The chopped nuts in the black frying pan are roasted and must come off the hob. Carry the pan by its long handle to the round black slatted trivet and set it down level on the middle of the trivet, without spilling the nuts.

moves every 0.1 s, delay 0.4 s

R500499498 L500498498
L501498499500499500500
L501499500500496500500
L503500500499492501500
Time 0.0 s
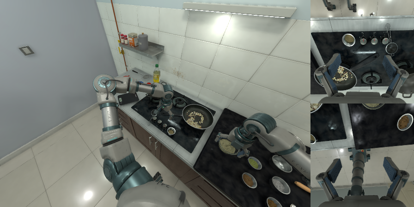C547 R591632298500600501571501430096e622591224 L517651362500600501428500570096e441575346

L505500501498489501494
L507500503497484501500
L508501505497479501496
L510502505495474501500
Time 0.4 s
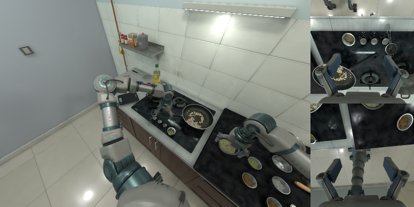C547 R591633298500600501571501430096e622591224 L517651363500600500425500567096e441575346

L512503506494470501495
L514504508493466501500
L516505509492464501495e516511509
L517506509491463499500e511517511
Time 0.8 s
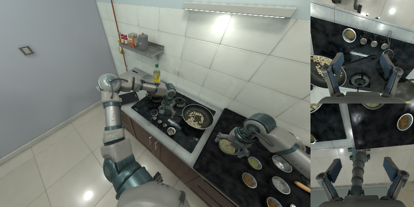C547 R591633298500600501571501430096e622591224 L520652365499600495410501544086e446574346

L517507510490463497495e508515509
L517507511490463496500e506513507
L518508511490463495497
L519509510491463492500
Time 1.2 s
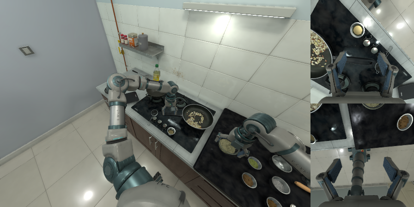C547 R591633298500600501571501430096e621591224 L527655369503599483400502491075e454575349

L520510511491463490497
L519510512492465489500
L518509512494467489500
L517508511495471489500
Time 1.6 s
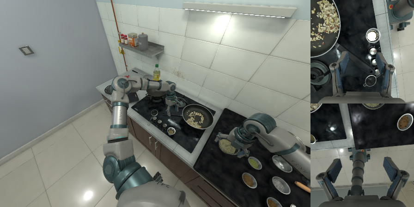C547 R591633297500600501571501430096e621591224 L535659375522594475421502438067e456581352

L514507508496475490500e492513504
L512506507497479491500
L509504505498484492500
L507502503499489494500
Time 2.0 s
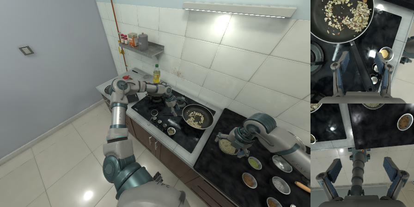C547 R591632297500600501571501430096e622591224 L544664380548586483463502407063e453585353

L504501501500493497500
L502500500500496498500
hold
L500498498
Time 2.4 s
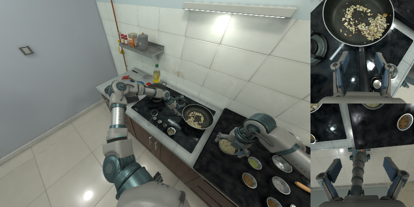C547 R591633297500600501571501430096e622591224 L549668384562578494492500400063e450589354

hold
hold
hold
hold
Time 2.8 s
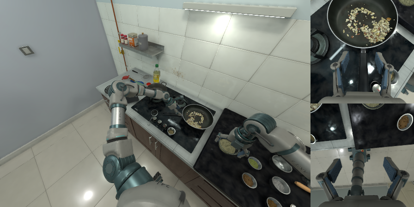C547 R591633297500600501571501430096e622591224 L550668385564576497497499400063e450589354

L500497497
L500496496
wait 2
L499503498501499500497
L498508498501499500496
L498516497500498501500
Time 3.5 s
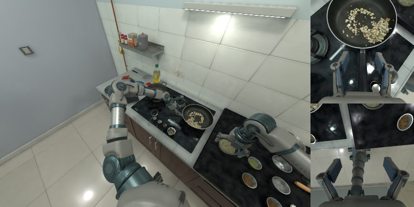C547 R591633297500600501571501430096e622591224 L550668384564576497497499400063e450589354

L498522497500498501496
L498525497
L498523498501499500500
L499516498
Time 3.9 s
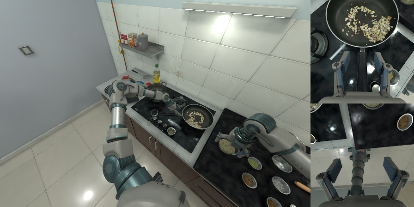C547 R591633297500600501571501430096e622591224 L549671384564577499498500400059e450589354

L500509498
L500503498
hold
hold
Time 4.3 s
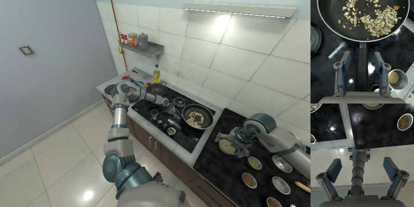C547 R591633297500600501571501430096e622591224 L548682384564577500500500400055e453594356

L500498499500500500460
L500498499500500500460
L499498498500500500460
L499498498500500500460
L500498498500500500471
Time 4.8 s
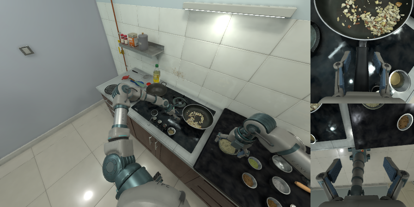C547 R591633297500600501571501430096e622591224 L549684384564577500500501400055e453595357

hold
hold
hold
L500497498500500499500
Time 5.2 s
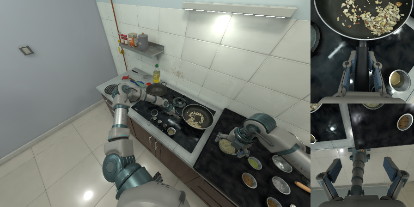C547 R591633297500600501571501430096e622591224 L548684384564577500500500400027e453596357

L500496498500500498500
L500491499500500497500
L500485499500500496500
L499477499500500494500
L496470499500499494500
L495464500501499495500
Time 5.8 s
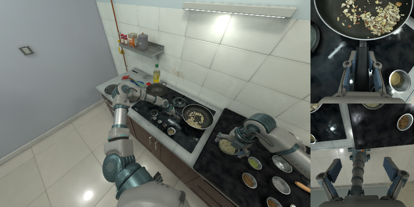C547 R591633297500600501571501430096e621591224 L548684383564577500500500400026e453596357

L493461502501500495500
L489461504
L486462506
L483465508
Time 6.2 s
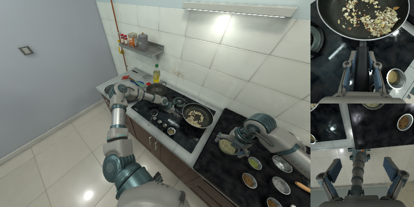C547 R591633297500600501571501430096e621591223 L547677384566575500500500400026e449593355

L482468509
L482474509
L485479507
L491486504
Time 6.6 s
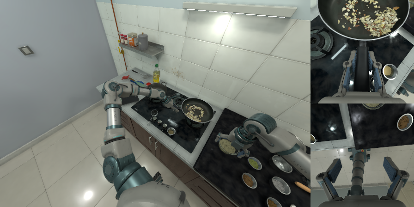C547 R591633297500600501571501430096e621591224 L542662387567575500500500400026e441588351

L495489501
L498492499
hold
hold
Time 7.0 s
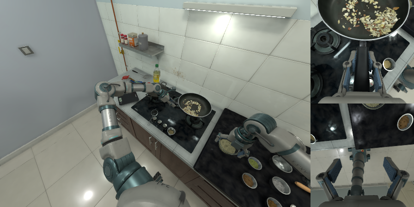C547 R591633297500600501571501430096e622591224 L535652391567574500500500400026e434587349

L500496498500500496500
L499496498500500495500
L499495497
L500495497500500496500
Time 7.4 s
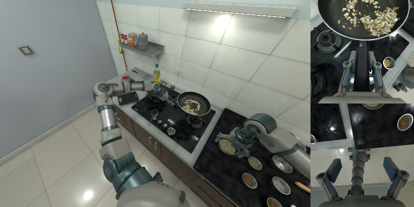C547 R591633297500600501571501430096e622591223 L534650392567574501500500400026e432587348

hold
B499503500
B498508500
B496514500
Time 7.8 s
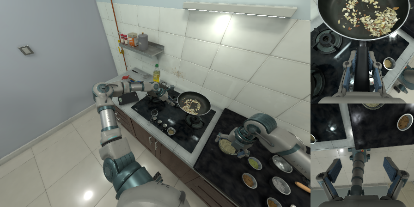C547 R591633297500600501571501430096e622591223 L533650392568573501500500400026e432588348

L496496499500500496500 B494519500
B493524499
B492529499
B490534499
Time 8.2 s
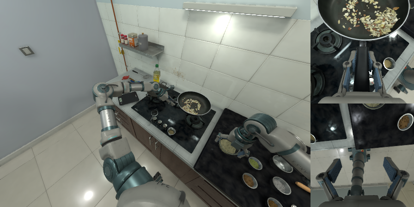C547 R590633297499600501571501430096e620591225 L533650393568573500500500400026e430589349

B488538499
B487542500
B487546500
B486550499
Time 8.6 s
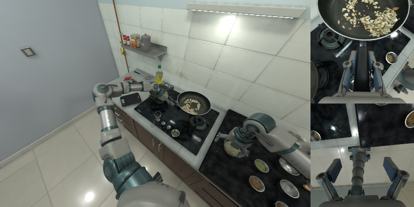C547 R590633298499600501571501430096e620591226 L532650393569573501500501400026e429589350

B484554499
B483557499
B482560499
B482563499
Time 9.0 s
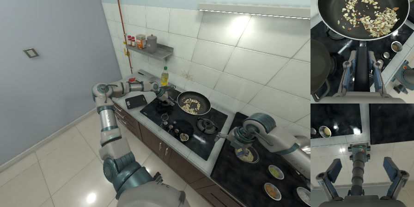C547 R590633298500600501571501430096e620591225 L533650393569573501500501400026e430589349

B481565499
B480567499
B480567499
B480569499
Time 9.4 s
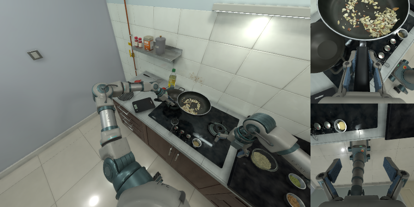C547 R590633298500600501571501430096e620591225 L533650393569573501500501400026e430589349

B480570499
B480570498
B479570498
B479568499
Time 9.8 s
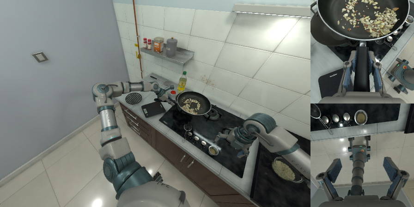C547 R590633297500600501571501430096e621591224 L533650392569573500500500400026e431589349

B480567499
B481567499
B481565499
B482562499
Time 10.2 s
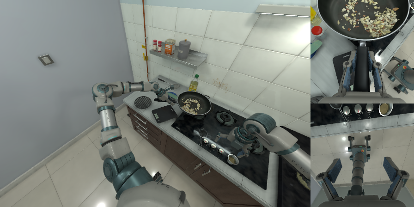C547 R590633297500600501571501430096e621591224 L533650392569573500500500400026e431589348

B483560499
B483557499
B484554499
B485549499
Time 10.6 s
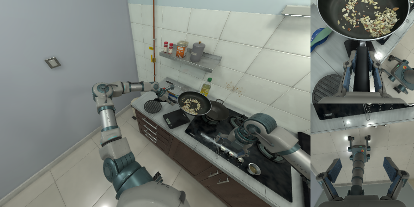C547 R591633297500600501571501430096e622591223 L534650392569573500500500400026e431589348

B486546500
B487542500
B489538499
B491533499
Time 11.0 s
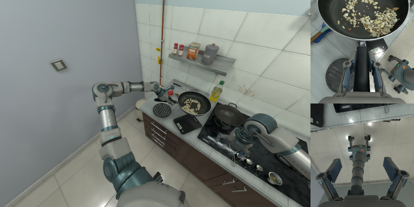C547 R591632297500600501571500430096e623591223 L534650392569572500500500400026e432589348

B492529500
L501496497 B493524500
B494518499
B496513500
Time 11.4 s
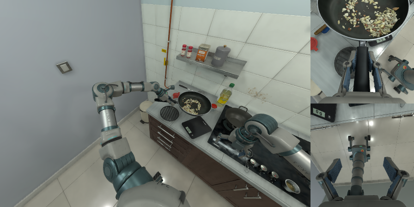C547 R592632296500600501571500430096e623591222 L534650391569572500500500400026e433588347

B498508500
hold
hold
hold
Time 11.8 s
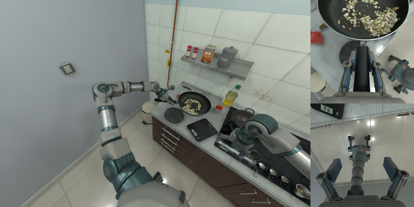C548 R592632296500600500571500430096e624591221 L535650391569572500500500400026e433588347

hold
hold
hold
hold
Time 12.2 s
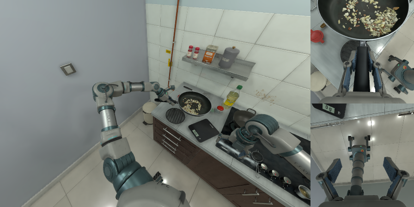C547 R592633296500600501571501430096e623591221 L535650391569573500500500400026e433588347

hold
hold
hold
L497499497500499497500
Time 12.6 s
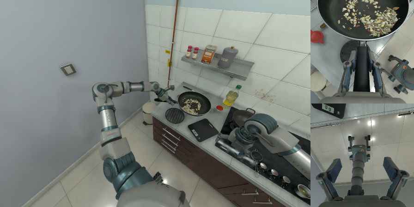C547 R591633297500600501571501430096e622591224 L534650392569573500500500400026e431589348

L493503496500498497500
L487508496500497497500
L483513495500495497500
L477519494500493497500
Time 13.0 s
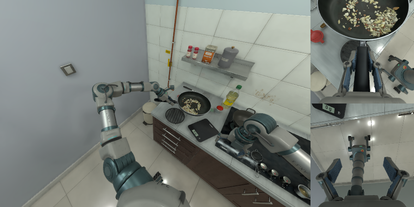C547 R591633297500600501571501430096e622591223 L534650392569573500500500400026e431589348

L473524492500493497500
L471528492500493497500
L471531492500492497500
L474532493499493497500
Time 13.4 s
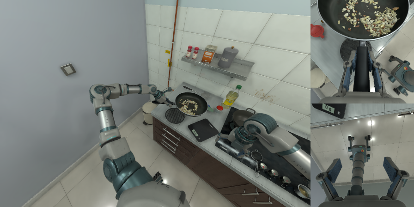C547 R591633297500600501571501430096e622591223 L528656392569572505507500400026e427591347

L477532493499495498500
L482531494500497499500
L487529495501498499500
L491525496
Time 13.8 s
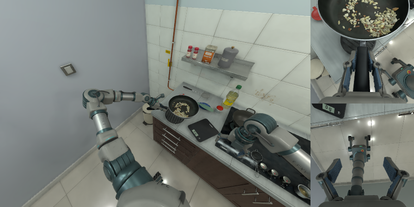C547 R591633297500600501571501430096e622591223 L516670390569571514520501402026e417595343

L494520497
L496515497
L497510498
L499504498
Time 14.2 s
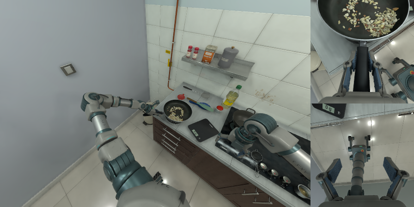C547 R591633297500600501571501430096e622591223 L508685388567573518526500403026e415601343

L500501497
L499499497
L499499497
hold
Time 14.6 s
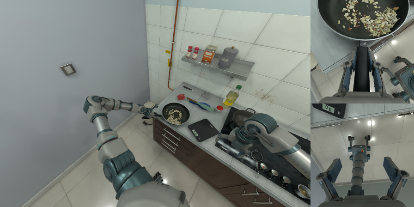C547 R591633297500600501571501430096e622591223 L506694388566573517526500403026e415607344

L499498496499500500500
hold
hold
L499500497500500502530
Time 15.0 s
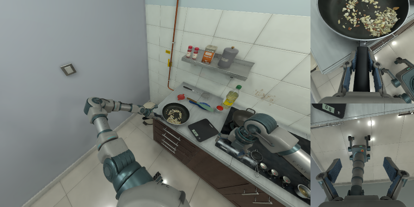C547 R591633297500600501571501430096e622591224 L506696389568571518526500403026e414610344

hold
L499501497499500502500
hold
hold
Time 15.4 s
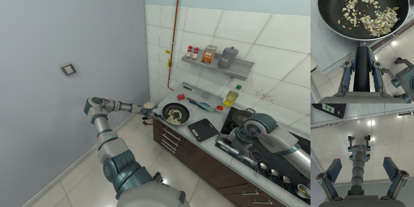C547 R591633297500600501571501430096e622591224 L506696389568571518526500403026e414610344

hold
L499496498500500499514
L497491497
L494485496501500500513e495491495
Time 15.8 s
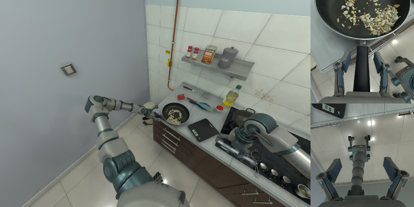C547 R591633297500600501571501430096e622591224 L506696389566573518526500404056e416607345

L492475495e495482493
L489467494e492478489
L487462494500501500507e487477484
L485459494e486477481
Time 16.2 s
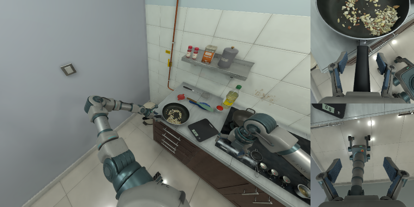C547 R591633297500600501571501430096e622591224 L506695388566573518526500404070e415607344

L486463495499500500503
L490474496
L495485497
hold
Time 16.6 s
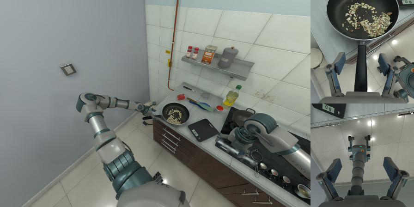C547 R591633297500600501571501430096e622591224 L501683387566573519526501404084e411597339

hold
hold
hold
hold
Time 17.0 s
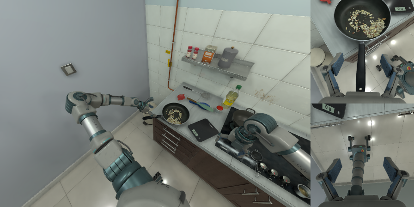C547 R591632298500600501571501430096e622591224 L497671386566573518527500404087e407590333

hold
hold
hold
hold
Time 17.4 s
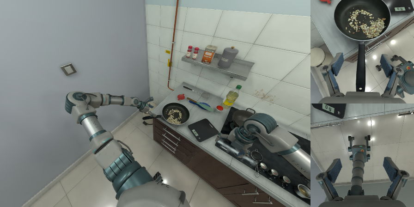C547 R591633297500600501571501430096e622591224 L497671386566573518526500404087e407590333

hold
hold
hold
hold
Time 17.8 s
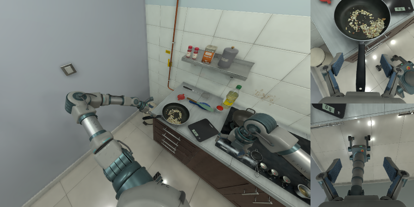C547 R591633297500600501571501430096e622591224 L497671386566573518526500404087e407590333

done
